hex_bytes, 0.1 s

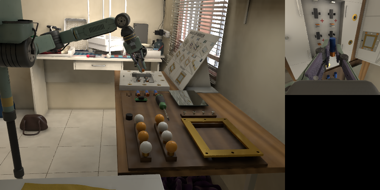R 10 276 1221, 42 91 2, 91 -42 7, 13. Base. Camera 366, 2 33 94, 100 -5 0

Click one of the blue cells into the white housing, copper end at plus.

914848840800800800FFF800800800
